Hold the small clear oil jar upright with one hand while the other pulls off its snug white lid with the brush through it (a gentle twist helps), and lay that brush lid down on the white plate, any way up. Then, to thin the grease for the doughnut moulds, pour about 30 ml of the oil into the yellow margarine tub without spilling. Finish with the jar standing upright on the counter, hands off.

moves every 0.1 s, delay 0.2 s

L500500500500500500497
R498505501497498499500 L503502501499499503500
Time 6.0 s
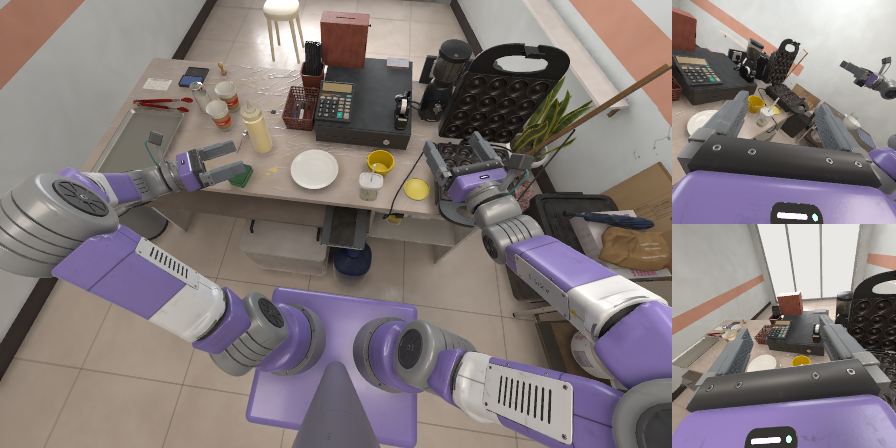C566 R559609346476507597597503524094e569560229 L442630353589507546545470416094e416573281

R495513502492495498500 L509506502498498507490
R491526503485492495500 L519511504495497513500
R487540505477489492500 L530517506492495519489
R487549506474489490500 L535521508491495521500
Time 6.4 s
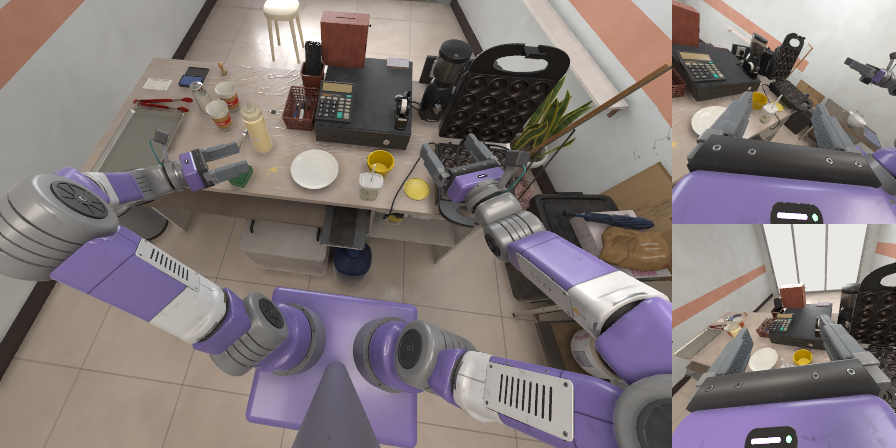C566 R557615346469519593595503531094e570560231 L446633354586518547551472419084e420570278

R488551506476492490500 L536522507492496520500
R487549506478495490500 L536521507492496519489
R487547506481498491500 L535520507493496517500
R488545506484500492500 L535518507494497514500
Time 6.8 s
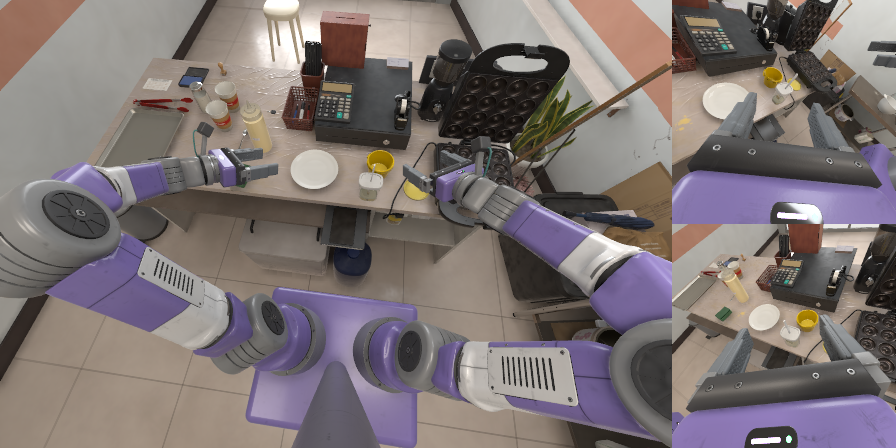C566 R550638349465558573591502542094e574560244 L463643357571551548564480426062e427564273

R488547506485502493500 L537519507495497512489
R487552508487506494500 L542521509496496512500
R486557509489509495500 L546523509496496511500
R488553508493510497500 L543521509497495508500
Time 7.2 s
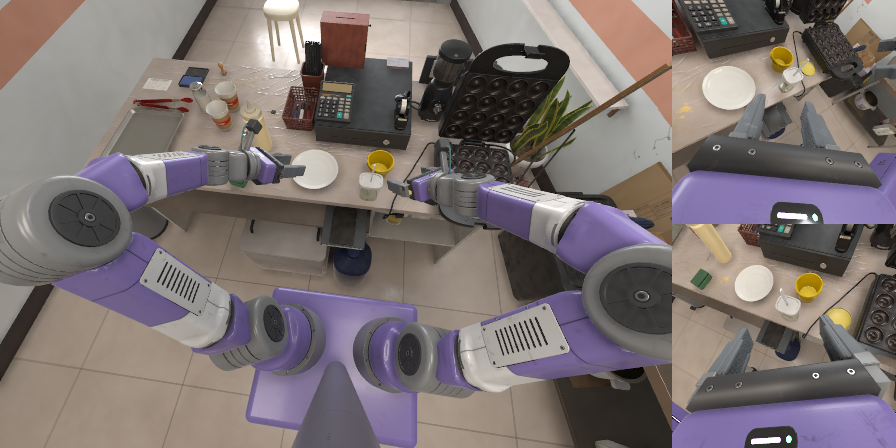C566 R545660353475576561593501537094e575563262 L481652361558566547571487431051e430564277

R489544509497511499500e518530545 L539517508499494506500
R489539509500511500500 L535515506499494505500
R488537509503510500500 L532515506499493504500
R490537509506511501500 L532515508500492503500
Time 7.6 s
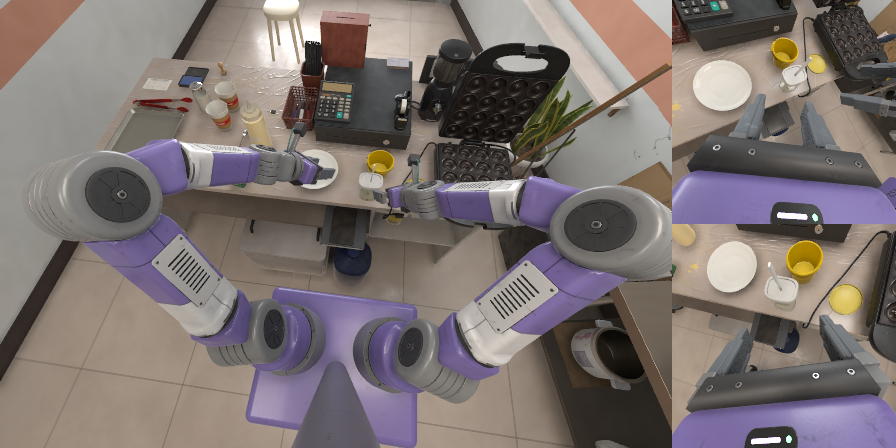C566 R540678356485579560597501523094e582576283 L496659364549572549577491436051e435567289

R491538510508511501500 L534515510501490502500
R489544512514513500500 L539516511502485503500
R487548515520514500500 L544518511501481503500
R487547515524513500500 L543519511501478503500
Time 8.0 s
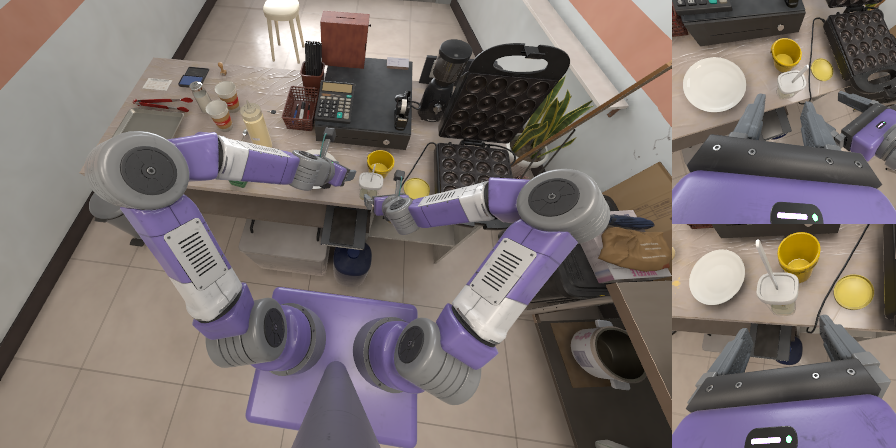C566 R536695361496570571600500506094e587599302 L511665368537573557586495450051e438576305

R488542514526511499500 L538518510501477503500
R490532509524508498500 L528513506500480503500
R493522505519505497500e475552512 L518508504500485502500
R496512503511502498500e482527506 L509504502500491501500
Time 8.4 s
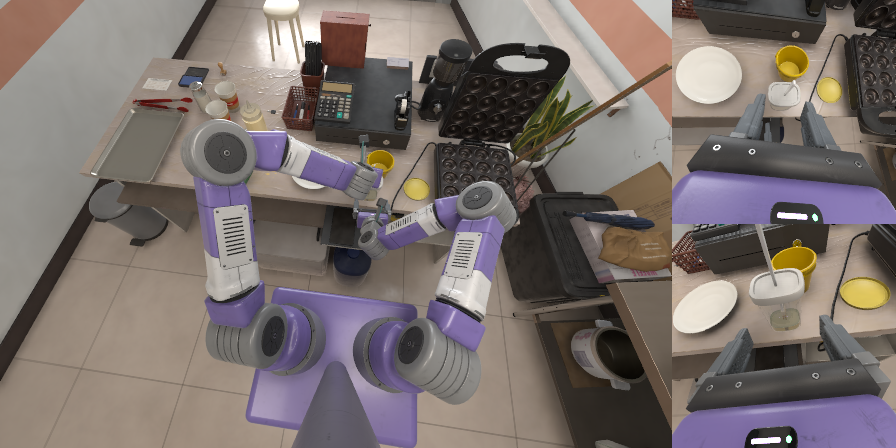C566 R530713366509541591599501490094e578636317 L527673372515574565598499479051e459587318

R499505501505501499500 L504503501500496500500
R500501500
hold
hold
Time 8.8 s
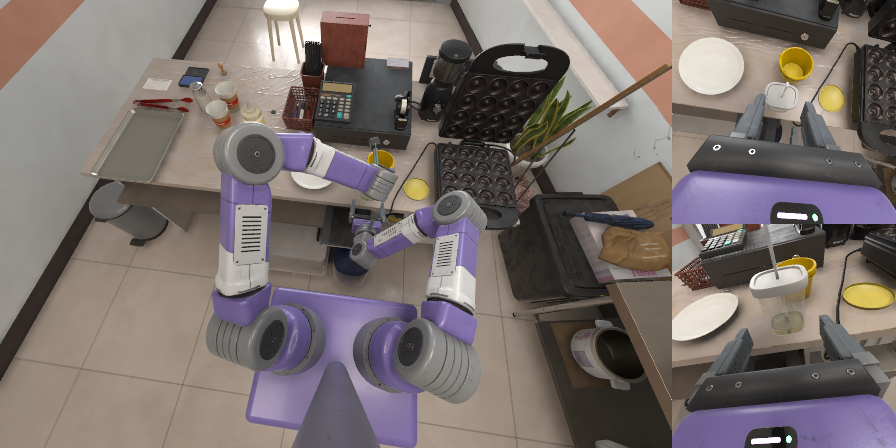C566 R529716367512531594599501487094e573644319 L530674373509574566599500488051e464589320

R501502504 L500502502
R502503509 L501506505500500501493
R503506516 L502513510
R504508523 L503518514500500500486
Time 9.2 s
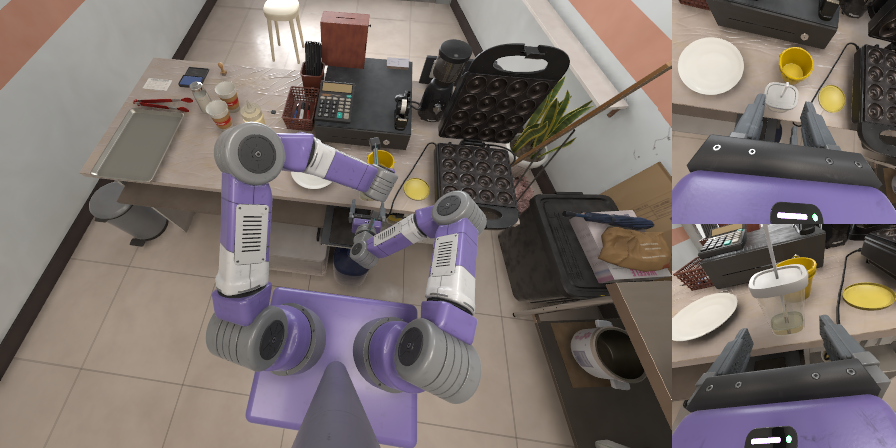C566 R530717370512531594599500487094e574644319 L530676374508575566599500487051e465590321

R505511529 L503523518
R506512531 L504525520500501500495
R505511530 L504524519
R505510527 L503521516
